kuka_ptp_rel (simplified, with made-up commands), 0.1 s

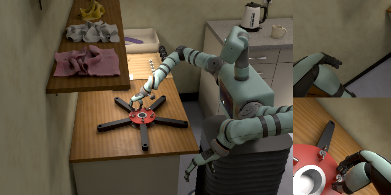R joints 57 79 -65 113 59 -66 91, 522 -317 61, 1 0 -100, 99 -13 1, 24, tips 9 20 105, 20 57 106, 5 58 106. L joints 63 142 -57 125 -82 51 -172, 360 468 312, 0 0 -100, -98 -18 0, 81, tips 13 10 103, 18 -89 104, 3 -90 105. Torso joints 213. Base. Camera 629 1225 1123, -9 -84 -54, -99 11 0

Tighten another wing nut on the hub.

R: PTP_REL {A1 -0.14, A2 1.53, A3 -0.45, A4 -1.09, A5 1.85, A6 7.50, A7 -11.47}
R: GRIP(7.8)
R: SET_thumb({thumb_x 0.2, thumb_y -0.9, thumb_z 0.2})
R: SET_index({index_x 0.0, index_y 1.1, index_z 0.0})
R: SET_middle({middle_x -0.1, middle_y 1.0, middle_z 0.0})
